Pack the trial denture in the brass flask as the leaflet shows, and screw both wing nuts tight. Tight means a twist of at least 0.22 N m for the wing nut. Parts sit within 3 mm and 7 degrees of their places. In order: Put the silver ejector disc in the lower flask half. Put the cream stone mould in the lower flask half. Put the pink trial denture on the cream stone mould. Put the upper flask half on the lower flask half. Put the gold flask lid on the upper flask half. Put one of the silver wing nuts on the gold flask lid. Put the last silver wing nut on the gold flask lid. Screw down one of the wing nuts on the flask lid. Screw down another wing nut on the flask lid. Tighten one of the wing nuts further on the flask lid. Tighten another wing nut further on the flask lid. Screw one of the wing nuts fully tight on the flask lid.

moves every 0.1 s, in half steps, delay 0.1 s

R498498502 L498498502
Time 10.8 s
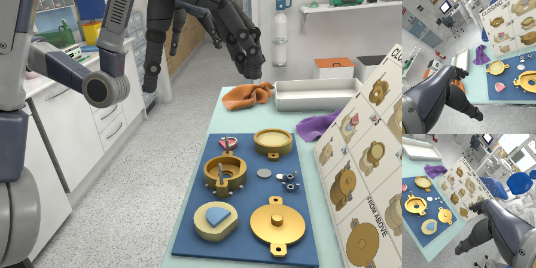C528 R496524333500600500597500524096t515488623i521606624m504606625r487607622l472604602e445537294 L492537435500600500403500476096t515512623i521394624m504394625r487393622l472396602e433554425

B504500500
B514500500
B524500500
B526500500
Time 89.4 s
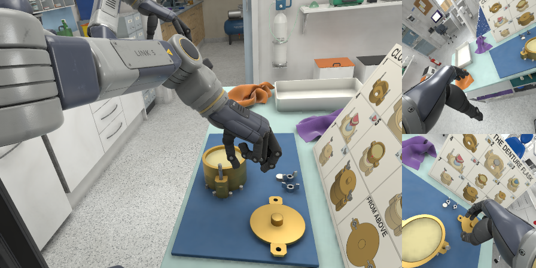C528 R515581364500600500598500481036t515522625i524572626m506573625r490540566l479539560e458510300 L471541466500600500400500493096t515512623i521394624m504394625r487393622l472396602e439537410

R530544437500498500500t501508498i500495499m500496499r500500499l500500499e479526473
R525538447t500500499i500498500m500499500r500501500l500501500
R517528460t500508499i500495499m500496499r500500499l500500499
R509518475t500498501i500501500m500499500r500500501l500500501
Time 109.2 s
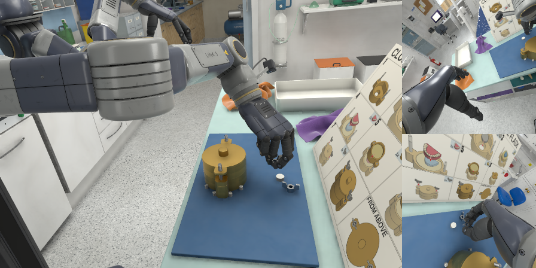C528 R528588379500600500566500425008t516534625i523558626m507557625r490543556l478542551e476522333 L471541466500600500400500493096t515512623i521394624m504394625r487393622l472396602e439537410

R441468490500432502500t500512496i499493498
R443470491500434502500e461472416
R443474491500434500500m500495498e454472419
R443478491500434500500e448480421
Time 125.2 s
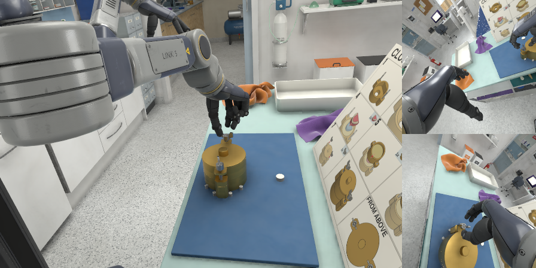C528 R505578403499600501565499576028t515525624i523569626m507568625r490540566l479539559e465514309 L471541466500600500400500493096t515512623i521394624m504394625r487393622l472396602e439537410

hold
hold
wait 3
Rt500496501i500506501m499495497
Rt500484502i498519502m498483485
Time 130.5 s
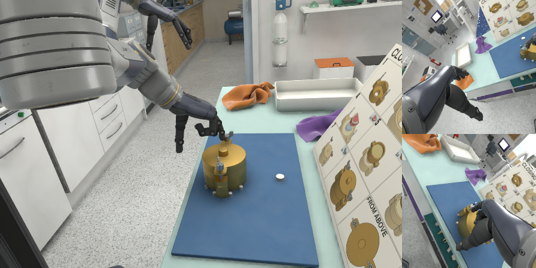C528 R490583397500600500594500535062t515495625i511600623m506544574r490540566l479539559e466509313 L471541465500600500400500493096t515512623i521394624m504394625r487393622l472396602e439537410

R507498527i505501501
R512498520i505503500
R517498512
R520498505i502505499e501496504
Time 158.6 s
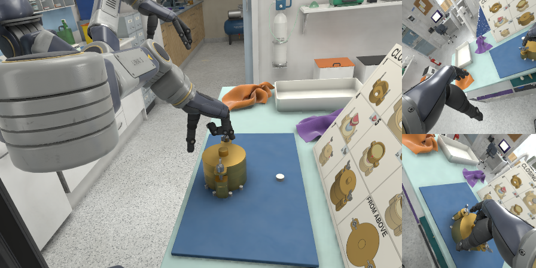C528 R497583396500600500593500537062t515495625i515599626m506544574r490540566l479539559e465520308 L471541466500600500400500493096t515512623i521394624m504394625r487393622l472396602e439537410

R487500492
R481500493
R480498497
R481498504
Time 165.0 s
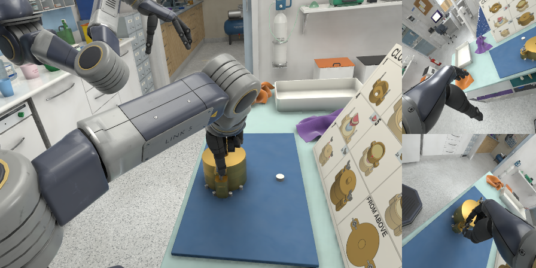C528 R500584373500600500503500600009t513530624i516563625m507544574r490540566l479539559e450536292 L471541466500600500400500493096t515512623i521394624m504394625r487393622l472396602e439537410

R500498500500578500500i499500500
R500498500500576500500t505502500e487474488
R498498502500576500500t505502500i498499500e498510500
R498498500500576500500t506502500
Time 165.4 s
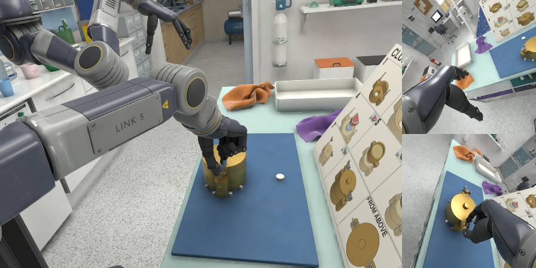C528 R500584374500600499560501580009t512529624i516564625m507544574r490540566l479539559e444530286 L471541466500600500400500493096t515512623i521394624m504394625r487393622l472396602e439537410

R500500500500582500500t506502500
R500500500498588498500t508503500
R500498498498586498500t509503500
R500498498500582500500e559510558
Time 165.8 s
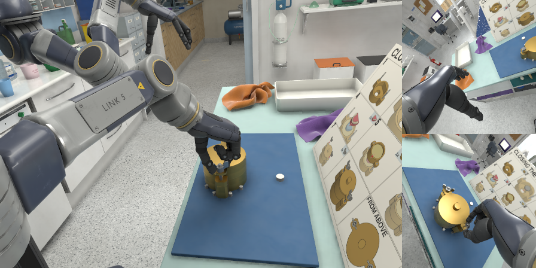C528 R500584374500600500595500530009t511529624i515564626m507544574r490540566l479539559e449533290 L471541466500600500400500493096t515512623i521394624m504394625r487393622l472396602e439537410

R500498500500578500500t509504500
R498498500498572500500t510504499
R496498499498562500500t511505499i499499500e544506562
R496498497498556500500t512506499e537490553
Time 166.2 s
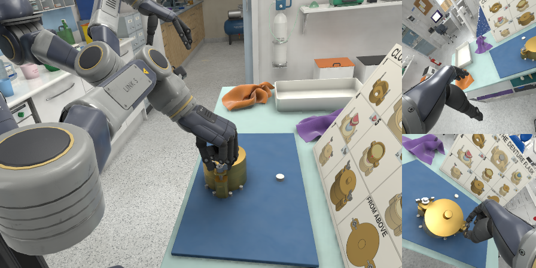C528 R500584374500600501596500473010t511528625i516563626m507544574r490540566l479539559e461536303 L471541466500600500400500493096t515512623i521394624m504394625r487393622l472396602e439537410

R496498497498550500500t514506499e534470549
R496498497500544500500i498499499e527460540
R496498497500538500500t516507498i497499499e522460535
R496498497500532500500t518507498e516468528
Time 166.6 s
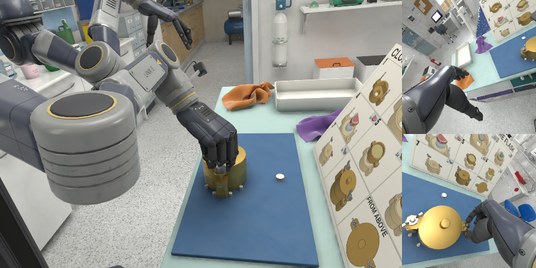C528 R500584374501600500578500438010t509529624i516563626m507544574r490540566l479539559e469529314 L471541466500600500400500493096t515512623i521394624m504394625r487393622l472396602e439537410

R496498497500520502500t519508498
Rt520508498
Rt521509498i496499499
Rt522510498
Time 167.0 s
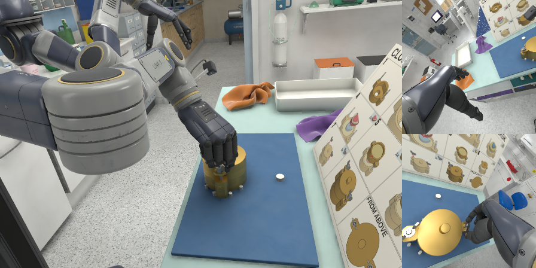C528 R500584374500600500572500430010t509528624i516563625m507544574r490540566l479539559e470527316 L471541466500600500400500493096t515512623i521394624m504394625r487393622l472396602e439537410

Rt523510498
Rt524511497
Rt525511497i496500500
Rt526512496
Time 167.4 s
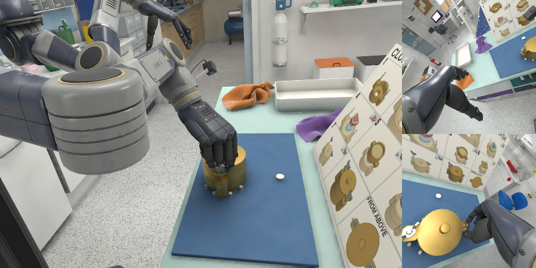C528 R500584374500600500572500431010t510528624i515563625m507544574r490540566l479539559e470527316 L471541466500600500400500493096t515512623i521394624m504394625r487393622l472396602e439537410

hold
Rt526513496
R496498499500506500500t526513495
R496498499500514500500i497499499e506486513
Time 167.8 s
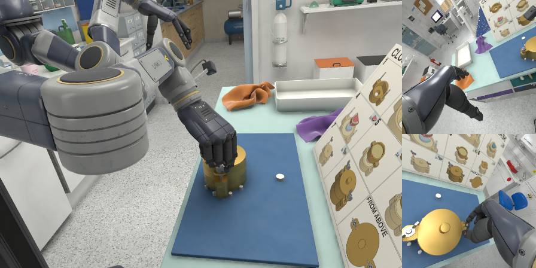C528 R500584374500600500572500431010t512529625i515563626m507544574r490540566l479539559e470527316 L471541466500600500400500493096t515512623i521394624m504394625r487393622l472396602e439537410

R498498500500526500500t525514495e511468524 Le500502500
R498498500500538500500e514464534
R498498500500544500500e513464538
R498498500498538500500e510466532
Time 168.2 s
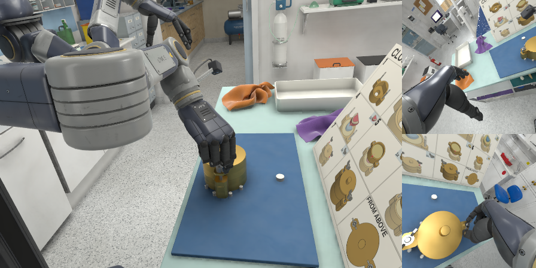C528 R500584374500600500561500421009t513529624i515564625m507544574r490540566l479539559e471521320 L471541466500600500400500493096t515512623i521394624m504394625r487393622l472396602e439538410

R498498500498528500500t525514494i497498499e507476525
R498498500500518500500t525515494
hold
Ri496497500
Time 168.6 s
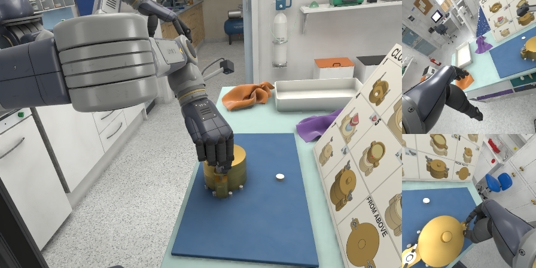C528 R500584374500600500546500411009t511529624i516564625m507544574r490540566l479539559e473516325 L471541466500600500400500493096t515512623i521394624m504394625r487393622l472396602e439538410

Rt525516494
hold
Rt526516494
Ri497497498
Rt526517494
hold
Ri496496499
Rt526517494
R498498498500508500500t526518494
R496498497500516500500e502488512
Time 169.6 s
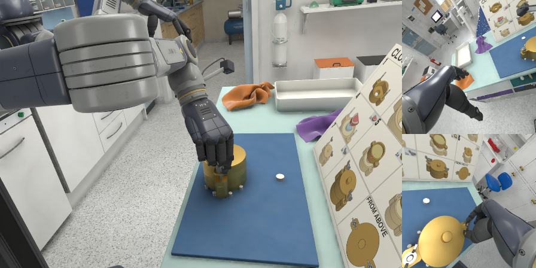C528 R500584374500600500546500411009t511530624i515564626m507544574r490540566l479539559e473516325 L471541466500600500400500493096t515512623i521394624m504394625r487393622l472396602e439538410

R496498497500528500500t527518493i497496498e505476527
R496498499500542502500t527519493e506474535
R496498499500550502500e505472539
R496498499498544500500e504476535
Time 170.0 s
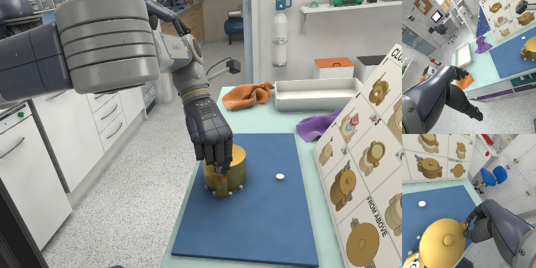C528 R500584374500600500532500405009t510530624i515564625m507544574r490540566l479539559e473511328 L471541466500600500400500493096t515512623i521394624m504394625r487393622l472396602e439538410

R494496499498534500500t528519493e503482527
R494496499500522500500t529519493i496496499
R494498497500514502500
Rt530520493
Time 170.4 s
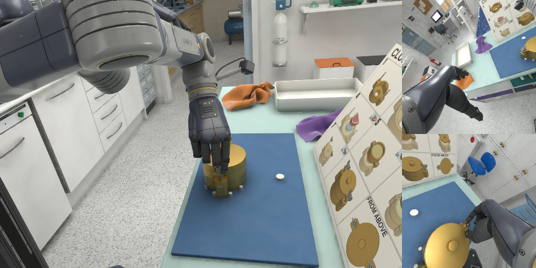C528 R501584374501600500512500401008t506530624i516563625m507544574r490540566l479539559e474507333 L471541466500600500400500493096t515512623i521394624m504394625r487393622l472396602e439537410

Rt531520492
Rt531521492i495496498
hold
Rt531522492
R492496499
Rt531522491i494496499
R492496497500490500500
R492496497500454500500t531523491e490480483
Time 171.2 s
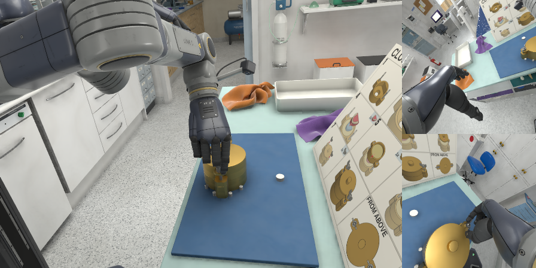C528 R501584374501600500514500401008t505530623i515563625m507544574r490540566l479539559e473506333 L471541466500600500400500493096t515512623i521394624m504394625r487393622l472396602e439537410

R492496497500430502500t531523491e485474474
R496498497500422502500t527522491i495495498e481474461
R500496498500440500500t523521491
R504490499500474500500t519520491i496493498
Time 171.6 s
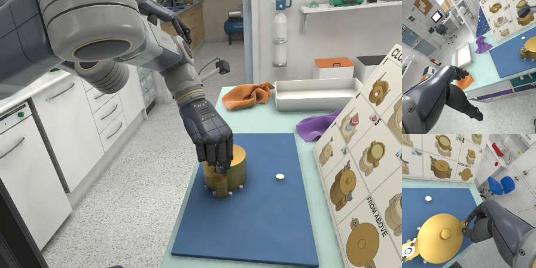C528 R499584374500600500558500419006t518533624i515565626m507544574r490540566l479539559e470501327 L470541466500600500400500493096t515512623i521394624m504394625r487393622l472396602e439537410

R506482501t516518492
R506470503500502498500e498506488
R503460504500496498500t514517492e497514477
R501456504500484498500t513516493i496492497e493512473
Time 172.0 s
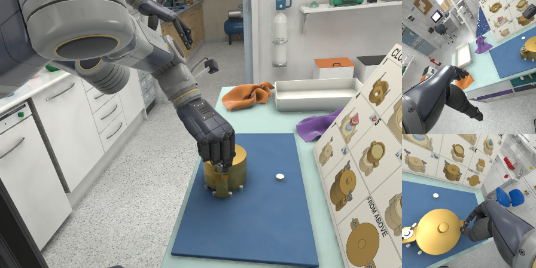C528 R499583374499600500569501427006t522533624i515565626m507544574r490540566l479539559e469501323 L471542466500600500400500493096t515512623i521394624m504394625r487393622l472396602e439538410

R503460508501470496500t510515494i497490497e492516469
R500480514500456498500t491495503i498499499e491526461
R502494518500446500500t483485506i499503500e487524458
R502498518500440500500t484485505i499504501e484534454
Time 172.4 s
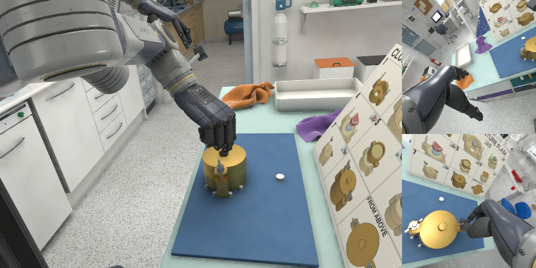C528 R500576375500600500583500445000t531546619i516558625m507544574r490540566l479539559e467505316 L470541466500600500400500493096t515512623i521394624m504394625r487393622l472396602e439538410

R502498518500436500500
R500498518500436500500t496496501
R497498520502436500500i500501500
R499498520502436500500e471510460
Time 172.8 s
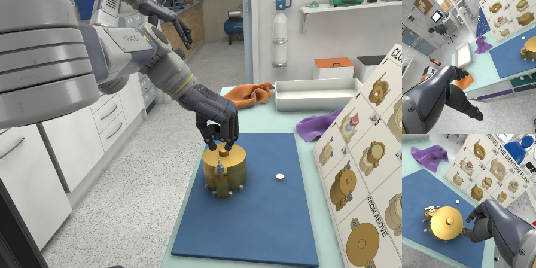C528 R501576379500600499599500489007t516531624i515562626m507544574r490540566l479539559e462510306 L471541466500600500400500493096t515512623i521394624m504394625r487393622l472396602e439538410

R502500518500436498500e472506464
R502500518500436498500e476510469
R500500518502436500500e481512477
R500498518502436500500
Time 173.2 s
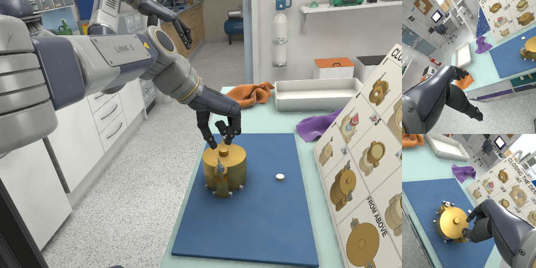C528 R502576383500600499592500538008t515531625i515563625m507544574r490540566l479539559e456512298 L471541466500600500400500493096t515512623i521394624m504394625r487393622l472396602e439538410

R500498518500436500500
R500500518500436500500
R501500520500434500500
R501498520500434500500
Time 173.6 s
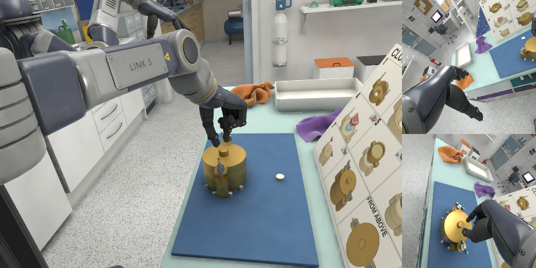C528 R502576387500600500563500577008t515531625i515563625m507544574r490540566l479539559e455517295 L471541466500600500400500493096t515512623i521394624m504394625r487393622l472396602e439538410

R500498518500434500500
R500500518500434500500e526540530
R500500518500436500500e533532543
R501498520500436498500e536526551
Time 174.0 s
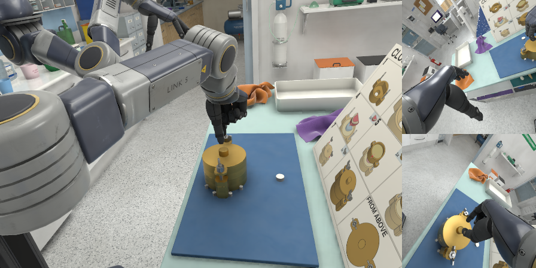C528 R503576391500600500518500598008t515531625i515563625m507544574r490540566l479539559e459527300 L471541466500600500400500493096t515512623i521394624m504394625r487393622l472396602e439538410

R501500520500434498500e539516559
R500500518498434500500e538506563
R500498518500436500500e537504569
R502498518500436500500e535498575
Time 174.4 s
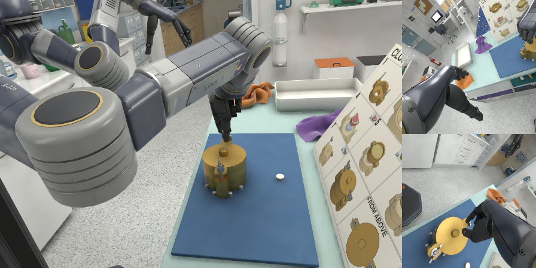C528 R504576395500600500468500595008t515531625i515563625m507544574r490540566l479539559e467531312 L471541466500600500400500493096t515512623i521394624m504394625r487393622l472396602e439538410

R500500518498436500500e532490581
R499500520498436498500e529478584
R501500520500436498500e523480588
R502500518500436500500e516488593
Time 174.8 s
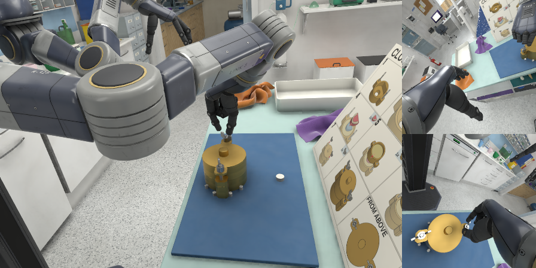C528 R504576399500600500427500568008t515531625i515563625m507544574r490540566l479539559e474529329 L471541466500600500400500493096t515512623i521394624m504394625r487393622l472396602e439538410

R500502516498440500500e510486590
R498504514498448500500
R498500512500460500500
R499500508500474498500
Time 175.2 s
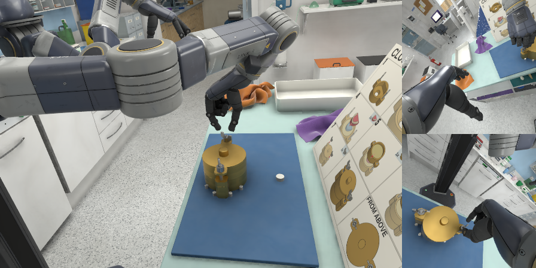C528 R505577402500600500404500529008t515531625i515563625m507544574r490540566l479539559e477526347 L471541466500600500400500493096t515512623i521394624m504394625r487393622l472396602e439538410

R497502504500486498500
hold
hold
hold
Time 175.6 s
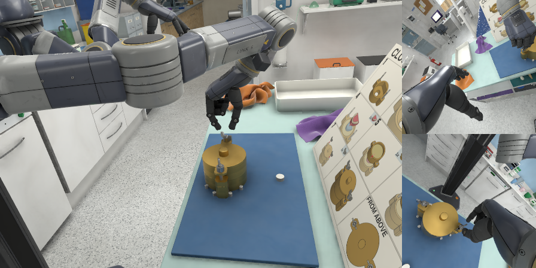C528 R505577404500600500401500516008t515531625i515563625m507544574r490540566l479539559e477526352 L471541466500600500400500493096t515512623i521394624m504394625r487393622l472396602e439538410

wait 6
R496500497
hold
hold
hold
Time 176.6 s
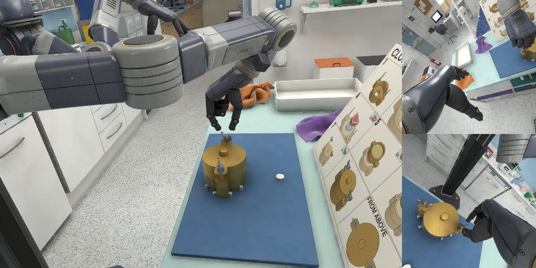C528 R505577403500600500401500516008t515531625i515563625m507544574r490540566l479539559e477526352 L471541466500600500400500493096t515512623i521394624m504394625r487393622l472396602e439538410

R498502500
R498506500
R498512500
R500518500
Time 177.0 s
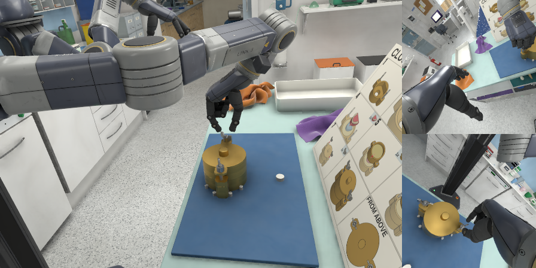C528 R505579403500600500401500516008t515531625i515563625m507544574r490540566l479539559e477526352 L471541466500600500400500493096t515512623i521394624m504394625r487393622l472396602e439538410

R498520500
R498520500
R498516500
R496510499500504500500
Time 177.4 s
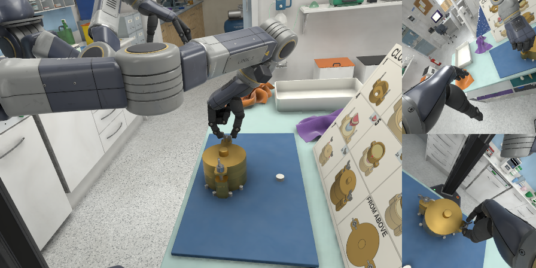C528 R506583403500600500401500516008t515531625i515563625m507544574r490540566l479539559e477529353 L471541466500600500400500493096t515512623i521394624m504394625r487393622l472396602e439538410

R496504499500524500500
R498500500500548500500
R498498500500574500500e496508419
R496498499500592498500 Le499496496
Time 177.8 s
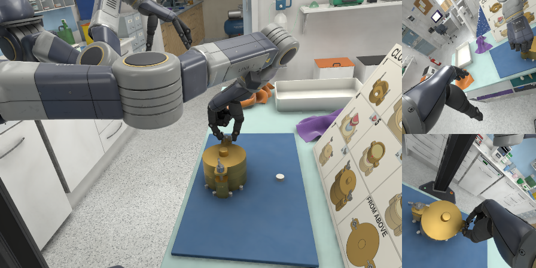C528 R506584403500600500409500541008t514530625i516563626m507544574r490540566l479539559e477531347 L471541466500600500400500493096t515512623i521394624m504394625r487393622l472396602e439538410

R498498500500598498500
R500498502502602500500t506501500
R500498502502602500500e466500405
R500498500502600498500t508502500i498499500
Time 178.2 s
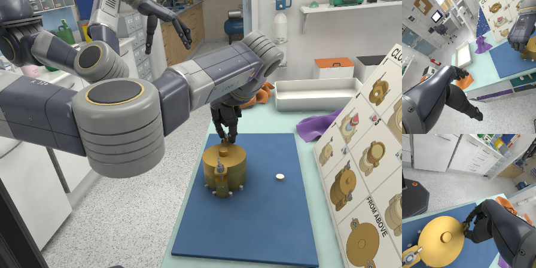C528 R505584403500600499462501592009t509529624i516563626m507544574r490540566l479539559e472533323 L471541466500600500400500493096t515512623i521394624m504394625r487393622l472396602e439537410

R500498500500592498500t510502500e472464438
R502498500500584498500t511502500e481438461
R502498500500578498500t513503500i498499499e486420480
R502500498500570498500t514503500
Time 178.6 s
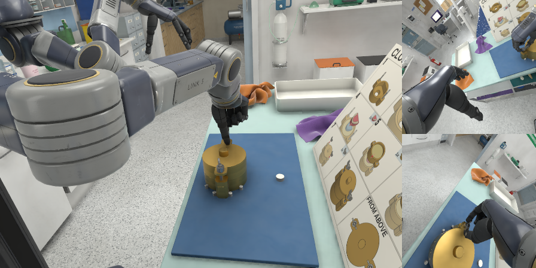C528 R505584404500600499527501596009t509529624i516563626m507544574r490540566l479539559e467525310 L471541466500600500400500493096t515512623i521394624m504394625r487393622l472396602e439537410

R500498498500564500500t515504499e498420518
R500498498500562500500t516504499i497499499e503448523
R500498498500564498500t518504499e508496515
R501498496500566498500
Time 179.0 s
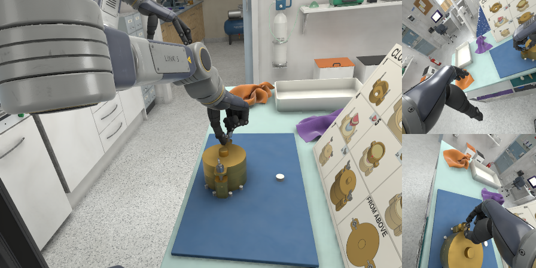C528 R505584404500600500568500573009t508529624i516563625m507544574r490540566l479539559e466510312 L471541466500600500400500493096t515512623i521394624m504394625r487393622l472396602e439537410

R501498496500566500500t510506499i499496499r500500499
R501498496498562500500t508512498i501490498m500500497r500500497l500501498
R501498496498556500500t510518496i502484495l501500497
R501498494498550500500m500500497r500500497l501500497e515492538
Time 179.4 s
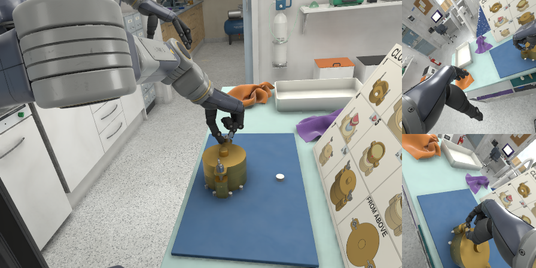C528 R505584404500600501593500537008t503530623i517562625m507544572r490540564l479539558e469511317 L471541466500600500400500493096t515512623i521394624m504394625r487393622l472396602e439537410

R501498492498540500500t514515498i500488496m500500497r500500497l501500498
R501496492498530500500t514510500i498495499m500500497l500500498
R501496492498520500500t516507500i498498499m500500497r500500497l500500498
Rt517505501i497500500m500500497l500500498
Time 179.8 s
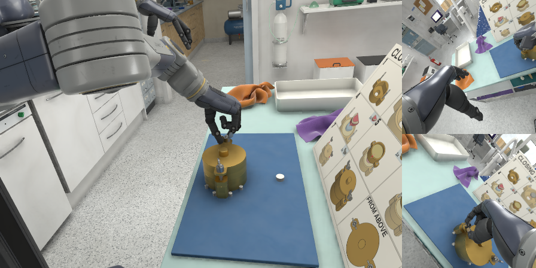C528 R505584405500600501599500515005t498531622i519558624m507544569r491540561l479539555e471511324 L471541466500600500400500493096t515512623i521394624m504394625r487393622l472396602e439537410

Rt518504501i497501500r499501498l500501499
Rt518503501i497502500r499502500
Rt518503502i497502500m500500502r500501501l500500501
Rt516507501i497500500m500500503r500500502l500500502
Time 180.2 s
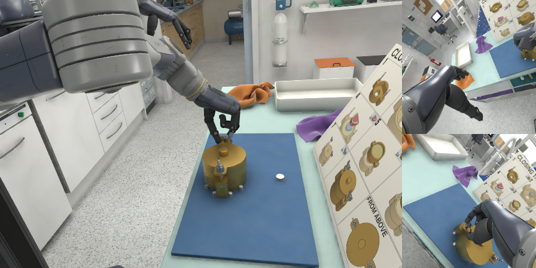C528 R505584405500600500599500514010t506527624i518560625m507544566r490541559l479540554e472511325 L471541466500600500400500493096t515512623i521394624m504394625r487393622l472396602e439537410

Rt504501501i498503501m500500506r500499505l500499505
Ri497505501m499500506
R504498484t500497500i498506501r500500504l501499503
R504498488i497506501m500500502r500500502
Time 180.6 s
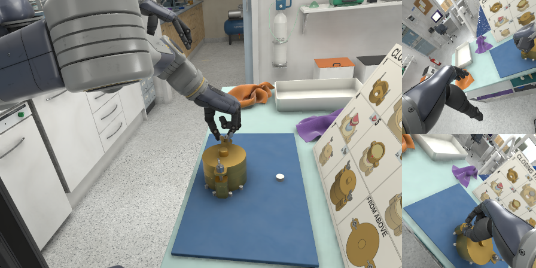C528 R505584405500600501599500513005t515531625i517560625m506543573r490540564l478539559e472511325 L471541467500600499400500493096t515512623i521394624m504394625r487393622l472396602e439537410

R503498492498502500500i497506501l500500501
R501498494i497507501
R500498498i496507501
R500498500
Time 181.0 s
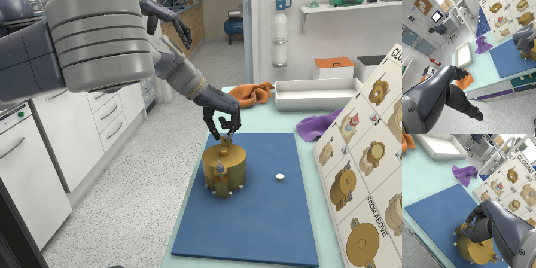C528 R504584406500600500599500513007t515530624i516561625m506543574r490540566l478539560e472511326 L471541466500600500400500493096t515512623i521394624m504394625r487393622l472396602e439537410

R500498500500500500500i497507500
R500494498i497506500
R500490498
R501482496498498500500
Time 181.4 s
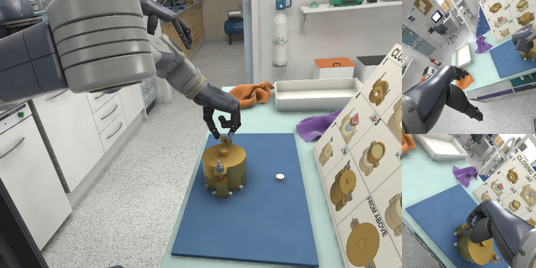C528 R504584406500600500599500513008t515530624i515564625m506544574r490540566l478539560e472511326 L471541466500600500400500493096t515512623i521394624m504394625r487393622l472396602e439537410

R499474496498496500500i497504501
R499470496500488500500i498503501
R499470494500474500500i498501500e486482472
R497478496500458500500i500497499e483488463
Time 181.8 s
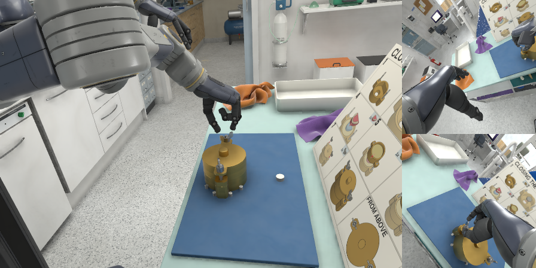C528 R505578406500600500598500521010t515530624i514568626m506544574r490540566l478539560e471509324 L471541466500600500400500493096t515512623i521394624m504394625r487393622l472396602e439537410

R499488496500446502500i501496499e482504453
R499496496500438502500e482516453
R499498496500434500500i500498500
R499498496502434500500
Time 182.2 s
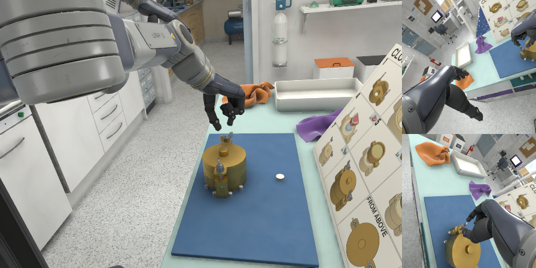C528 R505576405500600499580501560008t515530624i515564625m506544574r490540566l478539560e467508315 L471541466500600500400500493096t515512623i521394624m504394625r487393622l472396602e439537410

R501500496502434500500
R499502496500438498500
R498504498500446498500e501546492
R498504498500460500500
